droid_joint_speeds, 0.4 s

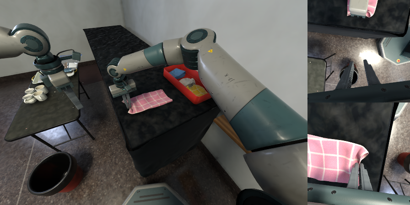R joints 101 -3 -113 78 -75 72 55, 612 102 14, 2 -5 -100, -36 93 -5, 4. L joints 123 54 -114 119 107 -84 7, 510 299 162, 0 0 -100, -79 -61 0, 33. Torso joints 546. Base. Head -6 46. Camera 135 -5 523, 69 -7 -72, -10 -100 0

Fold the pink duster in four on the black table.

[0.08, 0.07, 0.07, 0.05, 0.07, 0.05, -0.03, 0.95, 0.00, 0.00, 0.00, 0.01, 0.00, 0.00, 0.00, 0.74, 0.000, 0.000, 0.000, 0.000, 0.00, 0.00]
